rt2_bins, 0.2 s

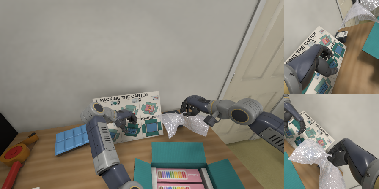R 504 -301 298, 38 15 -91, 86 31 41, 0, tips 17 40 124, 22 56 127, 3 53 126, -12 47 122, -28 49 110. L 561 -46 194, 0 -24 -97, -67 72 -18, 44, tips 15 -17 124, 21 -76 125, 4 -76 125, -12 -77 122, -28 -79 109. Base. Head -11 33. Camera 120 -20 684, 82 -16 -55, -20 -98 0

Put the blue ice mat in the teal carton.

0 128 128 128 128 128 128 255 128 128 128 128 128 128 128 128 128 128 128 128 128 128 128 139 136 152 130 122 147 138 128 128 128 128 128 128 128 128 128 128 128 128 128 128 128 128 128 128 128 128
